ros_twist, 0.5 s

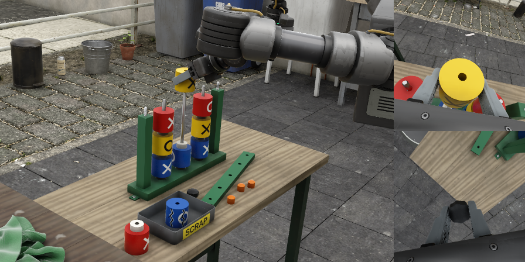R 445 -232 328, 0 0 -100, 75 66 0, 29. L 612 115 309, 79 -23 -57, -28 -96 0, 57. Base. Camera 56 1536 783, 31 -87 -38, -93 -36 6

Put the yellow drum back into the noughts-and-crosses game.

right_twist: {linear: {x: 0.000, y: 0.000, z: 0.000}, angular: {x: 0.00, y: 0.00, z: 0.00}}
right_gripper: {position: 0.018}
left_twist: {linear: {x: 0.000, y: 0.000, z: -0.052}, angular: {x: 0.00, y: 0.00, z: 0.00}}
left_gripper: {position: 0.045}
cmd_vel: {linear: {x: 0.000, y: 0.000}, angular: {z: 0.000}}
